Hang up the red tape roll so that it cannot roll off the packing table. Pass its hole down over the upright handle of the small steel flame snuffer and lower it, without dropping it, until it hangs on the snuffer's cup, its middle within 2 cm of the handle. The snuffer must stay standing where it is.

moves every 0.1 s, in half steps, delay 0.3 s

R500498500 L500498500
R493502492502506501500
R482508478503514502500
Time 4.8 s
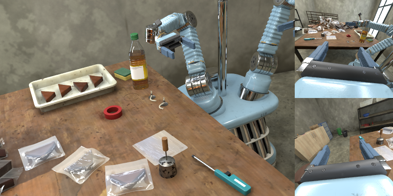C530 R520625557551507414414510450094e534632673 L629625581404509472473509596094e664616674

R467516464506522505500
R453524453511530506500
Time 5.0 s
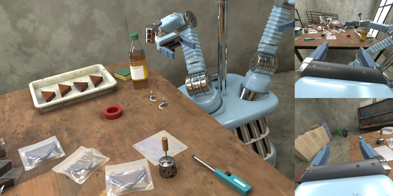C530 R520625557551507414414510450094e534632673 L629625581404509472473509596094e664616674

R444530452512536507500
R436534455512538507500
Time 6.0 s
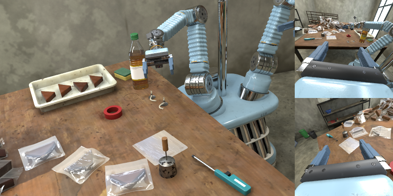C530 R491641542495528404400506507094e545621659 L629625581404509472473509596094e664616674

R428534531514538498500
R430534532514538498500
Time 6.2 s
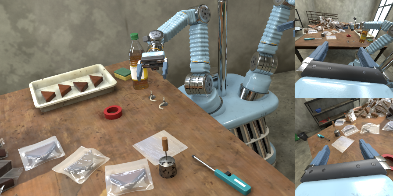C530 R483645544482533407402505521094e548619656 L629625581404509472473509596094e664616674

R430536532512538497500
R431540530514538495500
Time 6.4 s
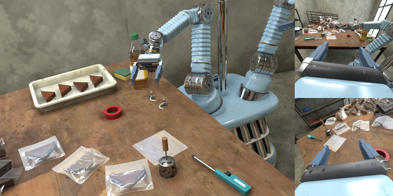C530 R475649547470537412406505534094e552618652 L629625581404509472473509596094e664616674

R432542529512538494500
R434542527512538494500
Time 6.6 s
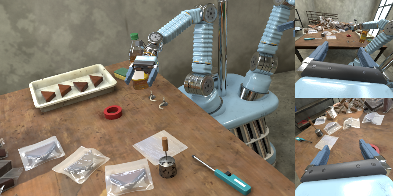C530 R468653550459542419411504546094e554616646 L629625581404509472473509596094e664616674

R436546524511538493500
R438550518512538491500
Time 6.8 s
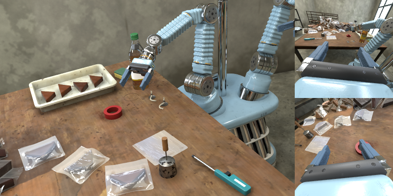C530 R461657553450546427418503558094e556614640 L629625581404509472473509596094e664616674

R446548511511534493500
R456544504508526493500
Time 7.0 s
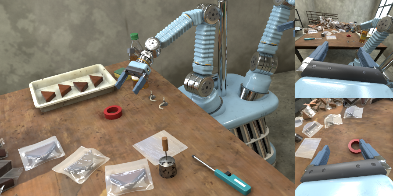C530 R454662555441550436427502568094e556612633 L629625581404509472473509596094e664616674

R472534501504516495500
R484522498501508498500
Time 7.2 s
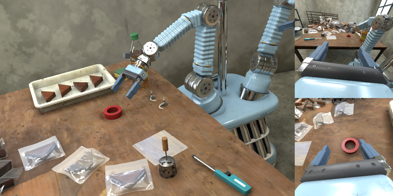C530 R448667557435555447437501577094e554610624 L629625581404509472473509596094e664616674

R494508498
hold
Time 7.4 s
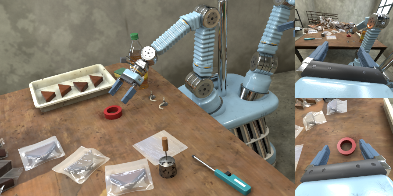C530 R444672557433557453443500582094e552610617 L629625581404509472473509596094e664616674

hold
hold
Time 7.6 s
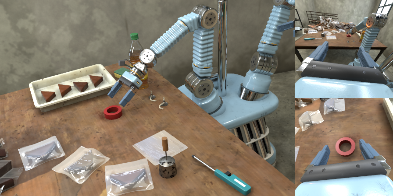C530 R443674557432557455445500584094e550609615 L629625581404509472473509596094e664616674

hold
R499496502
R499494502
hold
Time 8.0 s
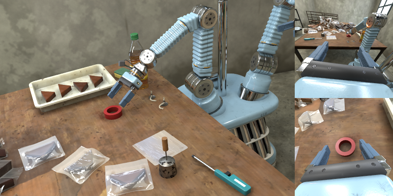C530 R443674557432557455445500584094e549609615 L629625581404509472473509596094e664616674

hold
hold
R494510498
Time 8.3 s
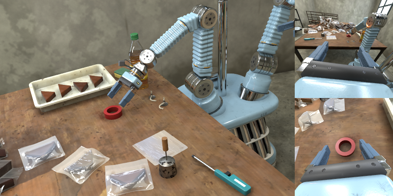C530 R443674557432557455445500584094e549609615 L629625581404509472473509596094e664616674

R486524495
R480536490
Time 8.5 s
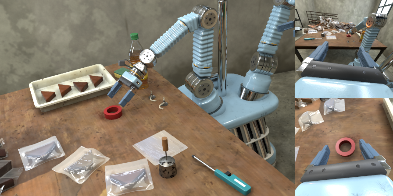C530 R443674557432557455445500584094e549609614 L629625581404509472473509596094e664616674

R479540488
R480534490
